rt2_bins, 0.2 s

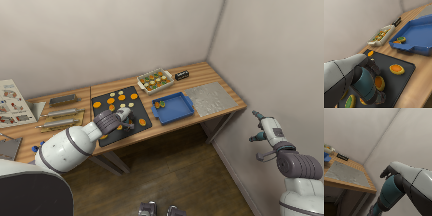R 516 -413 935, 56 -1 -83, 83 -2 56, 86, tips 21 -14 152, 22 130 153, 9 54 93. L 481 276 840, 3 0 -100, -99 -14 -3, 62, tips 21 -17 153, 34 -99 154, 9 -99 155. Base. Head 9 53. Camera 129 11 1519, 59 9 -80, 15 -99 0

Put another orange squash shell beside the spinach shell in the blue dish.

0 128 128 128 128 128 128 71 128 128 128 128 128 128 128 128 128 128 128 121 128 128 128 123 128 128 128 128 128 128 128 128 128 128 128 128 128 128
